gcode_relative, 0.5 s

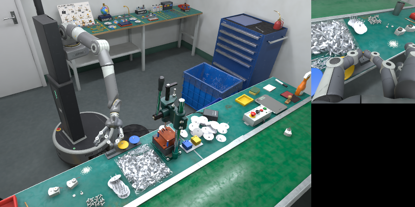R -131 -801 823, -56 -70 -44, -79 61 3, 0, tips 0 -13 176, 30 110 168, 0 10 178, -30 110 168. Base. Camera -636 -1694 1937, 55 57 -62, 73 -68 3

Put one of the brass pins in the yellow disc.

G91 G1 X59.0 Y14.7 Z-0.9
